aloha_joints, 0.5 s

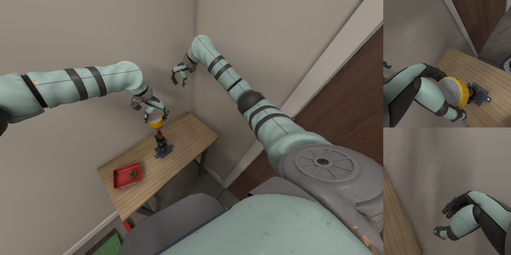R joints 60 40 -20 69 93 -95 11, 628 -240 1080, 0 0 -100, 78 62 0, 30, tips 12 18 105, 18 60 105, 4 60 106. L joints 101 23 -91 71 131 -69 -3, 480 -68 1042, -1 31 -95, -7 95 31, 67, tips 12 0 105, 18 -79 105, 4 -79 105. Torso joints 321. Base. Camera 93 -35 1444, 55 -29 -78, -44 -90 2
[1.771, 0.395, -1.593, 1.247, 2.279, -1.205, -0.058, 0.83, 0.012, 0.000, 0.105, 0.018, -0.079, 0.105, 0.004, -0.079, 0.105, 1.049, 0.701, -0.343, 1.199, 1.617, -1.666, 0.191, 0.37, 0.012, 0.018, 0.105, 0.018, 0.060, 0.105, 0.004, 0.060, 0.106, 0.321, 0.000, 0.000, 0.000]

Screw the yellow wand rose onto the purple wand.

[2.076, 0.339, -2.006, 1.405, 2.153, -0.922, 1.250, 0.83, 0.012, 0.000, 0.105, 0.018, -0.079, 0.105, 0.004, -0.079, 0.105, 1.046, 0.698, -0.344, 1.194, 1.613, -1.661, 0.185, 0.37, 0.013, 0.018, 0.105, 0.018, 0.061, 0.106, 0.004, 0.060, 0.106, 0.322, 0.000, 0.000, 0.000]
